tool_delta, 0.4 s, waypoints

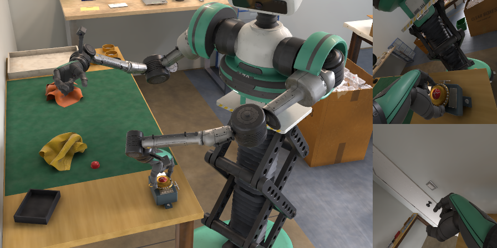R -312 602 1164, 52 10 -85, -85 -6 -53, 24, tips 15 20 124, 15 74 125, 6 44 75, -10 40 66, -21 39 59. L -58 922 1133, 1 100 2, -59 2 -80, 37, tips 15 -11 125, 15 -82 125, 6 -44 74, -10 -40 66, -21 -39 59. Base. Camera 983, 1 53 85, 100 -2 0

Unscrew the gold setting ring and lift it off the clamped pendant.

R500500500500500500499t500501500i499500500m500500500r500500500l500500500 L500500500500500499490t500492500i500509500m500500500r500500499l500500499 B500500500
